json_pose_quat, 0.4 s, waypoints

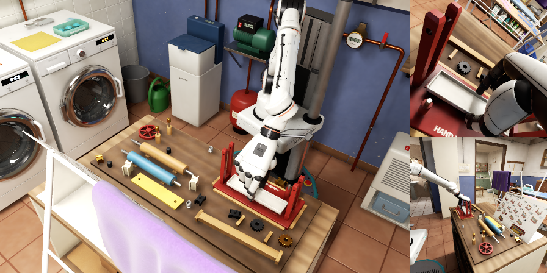R 547 343 55, -1 0 -100, 97 23 0, 28, tips 22 32 176, 21 100 178, 9 64 90, -15 61 80, -31 60 72. Base. Camera 1182 786 909, -51 -57 -64, -76 65 2
{"arm": {"position": [0.547, 0.343, 0.055], "rotation": [0.003, -0.622, -0.783, 0.000], "gripper": 0.028, "thumb": [0.022, 0.032, 0.176], "index": [0.021, 0.100, 0.178], "middle": [0.009, 0.064, 0.090], "ring": [-0.015, 0.061, 0.080], "little": [-0.031, 0.060, 0.072]}, "base": [0.000, 0.000, 0.000]}

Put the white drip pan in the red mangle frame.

{"arm": {"position": [0.547, 0.343, 0.049], "rotation": [0.003, -0.622, -0.783, -0.005], "gripper": 0.013, "thumb": [0.023, 0.051, 0.172], "index": [0.023, 0.082, 0.174], "middle": [0.009, 0.064, 0.089], "ring": [-0.015, 0.062, 0.079], "little": [-0.031, 0.059, 0.072]}}
